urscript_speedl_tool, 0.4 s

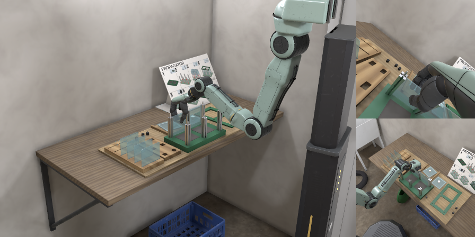R 7 929 2047, -6 100 6, -71 -9 70, 14, tips 19 39 148, 31 72 149, 8 73 150, -13 49 77. Base. Camera 1913, 0 41 91, 100 0 0

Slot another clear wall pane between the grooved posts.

speedl(in_tool([0.016, 0.013, -0.114, 0.00, 0.00, 0.00]), a=5)
rq_move(222)
set_thumb([0.000, 0.000, 0.000])
set_index([-0.002, 0.001, 0.002])
set_middle([0.000, 0.000, 0.000])
set_ring([0.000, 0.000, 0.000])
set_base([0.000, 0.000, 0.000])
